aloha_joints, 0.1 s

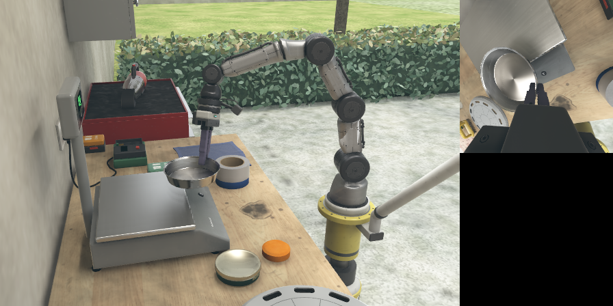R joints 13 9 14 87 20 64 15, 446 -26 167, 19 27 -94, -55 -76 -33, 4. Camera 626 1058 659, -21 -89 -39, -97 23 0
[0.224, 0.159, 0.237, 1.513, 0.349, 1.122, 0.267, 0.05]

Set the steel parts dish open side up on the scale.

[0.163, 0.275, 0.205, 1.382, 0.323, 1.095, 0.488, 0.00]
